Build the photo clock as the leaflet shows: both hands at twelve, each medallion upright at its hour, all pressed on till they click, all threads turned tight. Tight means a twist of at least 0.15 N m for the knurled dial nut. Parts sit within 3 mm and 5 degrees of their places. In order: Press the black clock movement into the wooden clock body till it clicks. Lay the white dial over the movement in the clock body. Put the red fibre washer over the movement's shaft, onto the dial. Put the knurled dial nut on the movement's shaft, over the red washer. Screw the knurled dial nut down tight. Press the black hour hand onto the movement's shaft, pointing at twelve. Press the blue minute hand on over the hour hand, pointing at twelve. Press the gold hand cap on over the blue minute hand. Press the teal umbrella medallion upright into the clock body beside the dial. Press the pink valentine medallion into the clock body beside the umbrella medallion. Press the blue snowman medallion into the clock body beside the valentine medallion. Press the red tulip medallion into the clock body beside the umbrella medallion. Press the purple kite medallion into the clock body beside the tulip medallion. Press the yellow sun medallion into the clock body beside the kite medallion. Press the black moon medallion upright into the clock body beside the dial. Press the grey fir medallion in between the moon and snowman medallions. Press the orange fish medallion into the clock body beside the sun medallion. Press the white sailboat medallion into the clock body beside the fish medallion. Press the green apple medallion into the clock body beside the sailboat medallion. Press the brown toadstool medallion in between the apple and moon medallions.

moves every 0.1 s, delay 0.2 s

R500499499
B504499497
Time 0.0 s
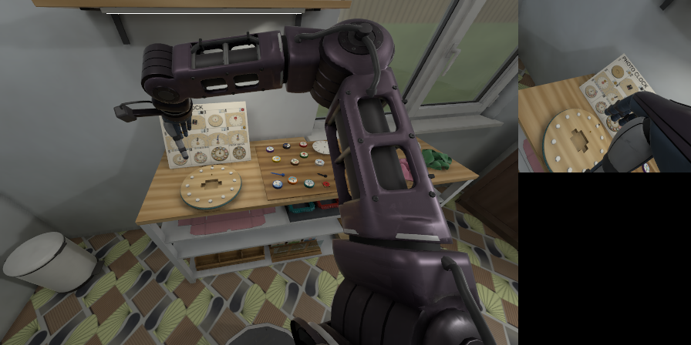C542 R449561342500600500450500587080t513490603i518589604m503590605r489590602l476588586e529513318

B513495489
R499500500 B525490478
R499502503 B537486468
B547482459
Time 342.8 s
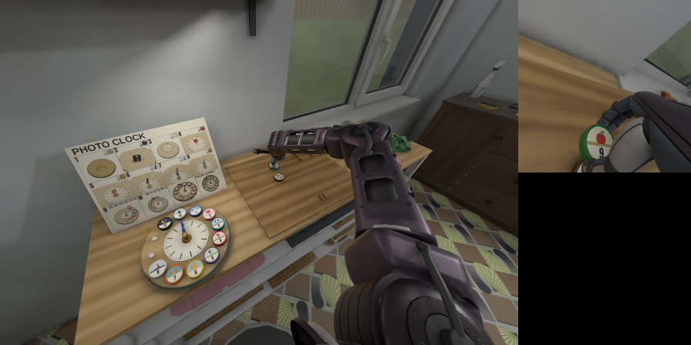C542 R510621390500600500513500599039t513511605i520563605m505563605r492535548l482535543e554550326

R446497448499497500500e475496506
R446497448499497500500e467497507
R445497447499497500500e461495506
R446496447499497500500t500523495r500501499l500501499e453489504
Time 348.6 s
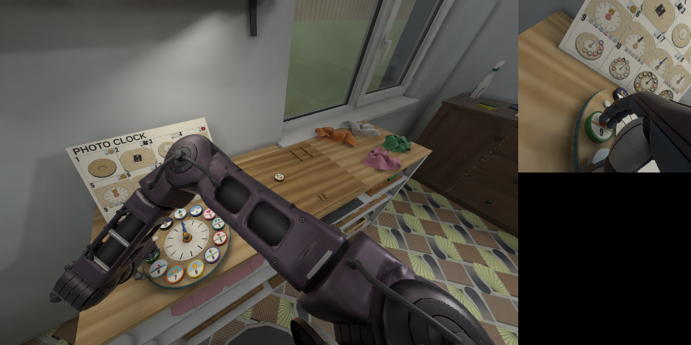C542 R421626294500600500479500598054t513506605i520573606m505573605r492534554l482532549e474548304

R500514499
R500512499m500499501
R500504499
R500495499m500498502e501492500
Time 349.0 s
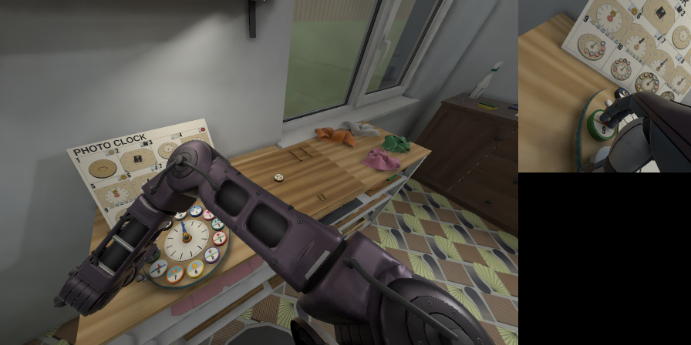C542 R421627295498600503479497598055t513506605i520574605m505574604r492533555l482532550e473550305

R500486500i499497500e503485501
R500480499i500499500e503482500
R501484499
Rm500501499
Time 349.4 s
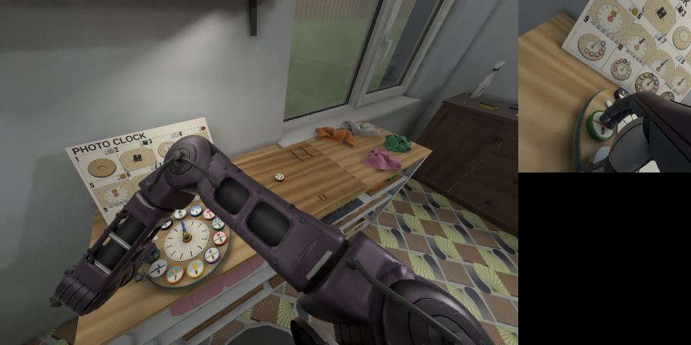C542 R422623294500600501479499598053t513506605i519572605m505572606r492534555l482532550e475544304

R500498500
hold
hold
R509498508500503500500t500495500i500505500m500504500
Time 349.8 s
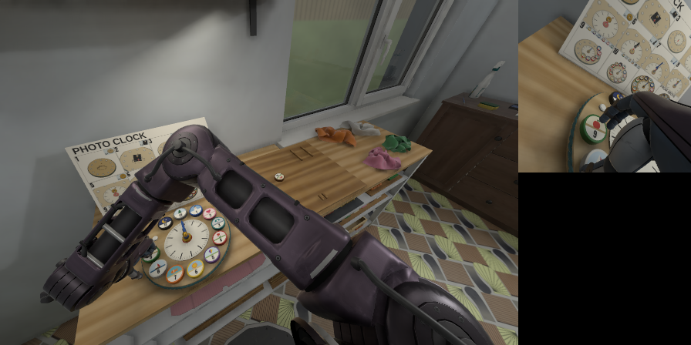C542 R422620294500600500479500598054t513506605i520572605m505573605r492534555l482532550e475543304

R520495518500506500500e514490512
R534492532500510500500t500496500e526485521
R544490541500513500500e534480524
R551491547500515500500e536472520
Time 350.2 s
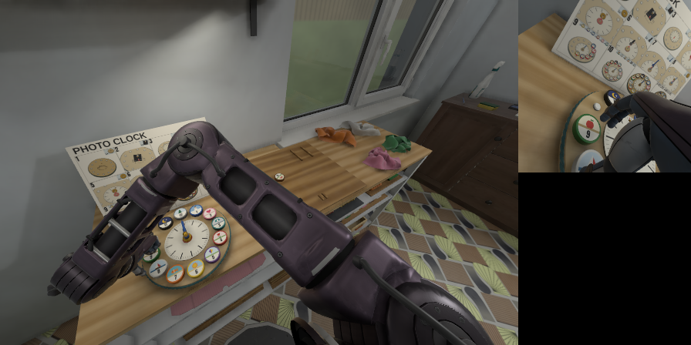C542 R426619299500600500484500599061t512502605i520576605m505576605r492534555l482532550e480539309

R553494549500515499500e535467514
R553498548500515499500e537477515
R553501549500516499500e542490519
R554505550500516499500e544499520
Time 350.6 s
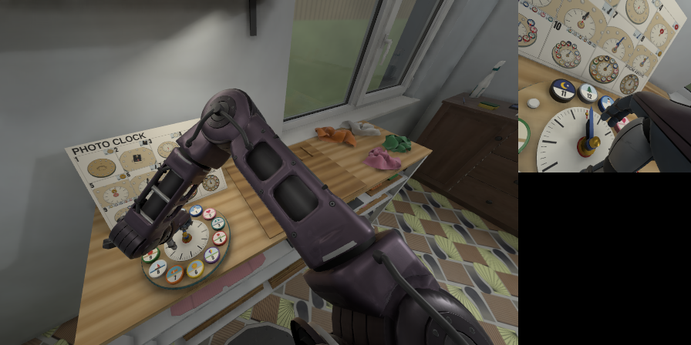C542 R448616319499600500506500600063t512501605i520577605m505577605r492534555l482532550e494529316

R553507550501516499500e544502518
R552507549501515500500e547508518
R552506548501516500500e546510515
R553505549500516500500e545508511
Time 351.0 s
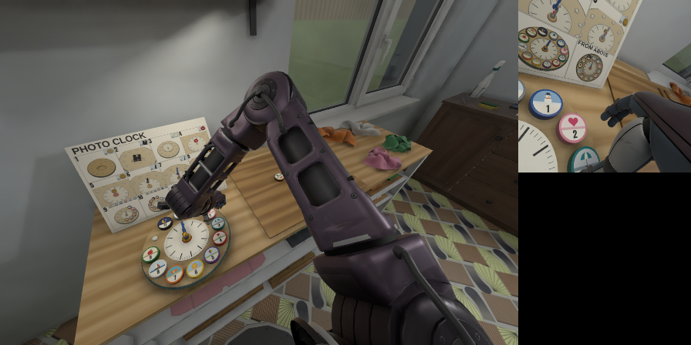C542 R466618336500600500525501597063t512501605i520577605m505577605r492534555l482532550e512530323

R553504548500516499500e543510508
R553503549501515499500e545515507
R552505548501515499500e541519505
R553506548501515500500e536520503
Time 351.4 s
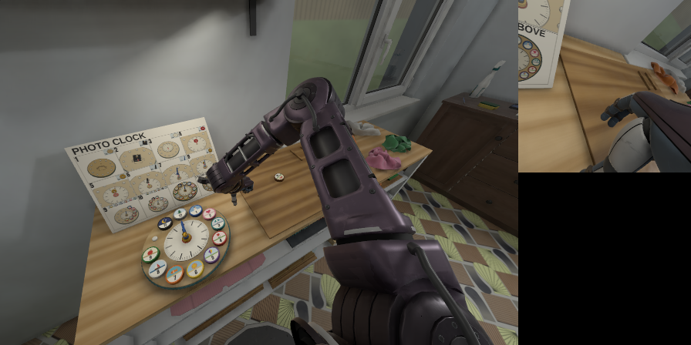C542 R487621356500600499545501589063t512501605i520577605m505577605r492534555l482532550e530534327

R552506548501516500500e532524502
R550506547500515500500e525523501
R547506544500514500500e519526501
R537504534501511500500e511521501
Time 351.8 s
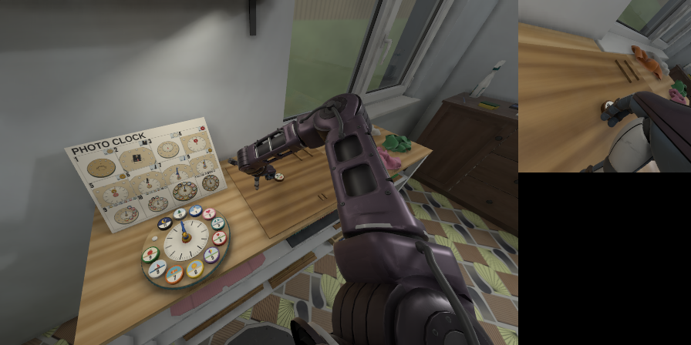C542 R507623375500600499562501578063t512501605i520577605m505577605r492534555l482532550e543543328

R526503523501508499500
R512500511
R503499504501501500500
hold
